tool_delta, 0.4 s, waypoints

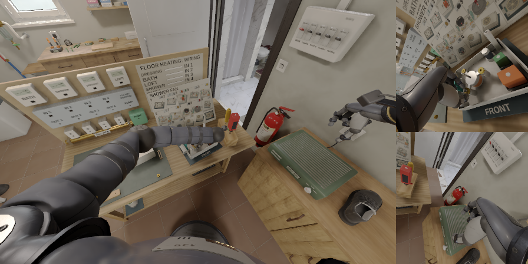R 454 330 283, 0 100 0, 28 0 96, 37, tips 15 11 124, 15 82 126, 6 44 74, -10 40 66, -22 39 60. L -16 645 439, -20 98 -8, 68 7 -73, 6, tips 15 -31 125, 15 -62 125, 6 -43 74, -10 -40 66, -21 -39 59. Base. Head 8 50. Camera 717, 0 77 64, 100 0 0

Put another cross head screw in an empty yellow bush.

R500500500501500499499t500500500i500501500m500500500r500500500l500500500 L486490476500500500501t500500500i501500500m500500500r500500500l500500500 B500500500
